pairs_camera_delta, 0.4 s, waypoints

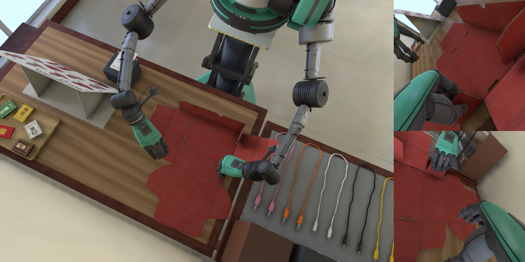R -149 45 905, 5 41 91, 63 70 -35, 86, tips 15 -4 124, 21 98 126, 4 97 125, -12 97 122, -28 96 106. L 120 153 933, -13 46 88, 83 54 -16, 0, tips 17 -40 124, 22 -54 126, 4 -52 125, -12 -50 120, -28 -49 109. Base. Camera 975, 3 -33 -94

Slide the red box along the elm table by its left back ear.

R: position x=+0 y=+0 z=+0 grip=+1 thumb thumb_x=+0 thumb_y=+1 thumb_z=+0 index index_x=+0 index_y=-1 index_z=+0 middle middle_x=+0 middle_y=+0 middle_z=+0 ring ring_x=+0 ring_y=+0 ring_z=+0 little little_x=+0 little_y=+1 little_z=-1 | L: position x=+0 y=+0 z=+0 rotation rx=+0.0 ry=+0.1 rz=+0.1 grip=+4 thumb thumb_x=+0 thumb_y=+4 thumb_z=+0 index index_x=+1 index_y=-2 index_z=+0 middle middle_x=+0 middle_y=-4 middle_z=+0 ring ring_x=+0 ring_y=-4 ring_z=+0 little little_x=+0 little_y=-4 little_z=+0 | base forward=+0 left=+0 turn_left=+0.0
